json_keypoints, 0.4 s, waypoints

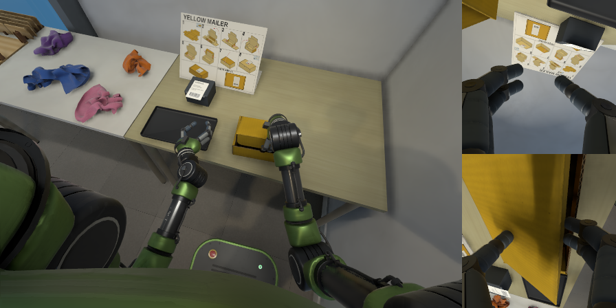R 577 -17 112, 25 14 -96, -97 -3 -26, 63, tips 0 -42 145, 12 39 147, -12 39 146. L 550 249 143, 98 -8 -17, 5 98 -18, 40, tips 0 29 146, 12 -28 147, -12 -28 147. Base. Camera 95 16 806, 47 12 -87, 24 -97 0
{"right": {"points": [546.8, -34.7, 227.4, 617.0, -16.2, 123.2, 536.3, -18.6, 101.8], "thumb": [0.0, -41.8, 145.0], "index": [11.5, 39.0, 146.5], "middle": [-11.5, 38.5, 146.1]}, "left": {"points": [431.8, 258.5, 163.1, 551.3, 278.0, 137.9, 548.2, 219.2, 148.5], "thumb": [0.0, 29.1, 145.5], "index": [11.5, -28.1, 146.7], "middle": [-11.5, -27.6, 146.6]}, "base": [0.0, 0.0, 0.000]}

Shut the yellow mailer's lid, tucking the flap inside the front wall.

{"right": {"points": [572.4, -33.2, 215.2, 602.6, -16.0, 95.1, 532.3, -18.2, 97.7], "thumb": [0.0, -40.0, 145.7], "index": [11.5, 36.1, 146.1], "middle": [-11.5, 38.7, 146.7]}, "left": {"points": [478.3, 288.4, 166.2, 594.3, 310.8, 129.7, 599.4, 263.2, 165.8], "thumb": [0.0, 29.6, 145.5], "index": [11.5, -28.3, 146.7], "middle": [-11.5, -27.6, 146.5]}, "base": [-0.1, 0.0, 0.000]}
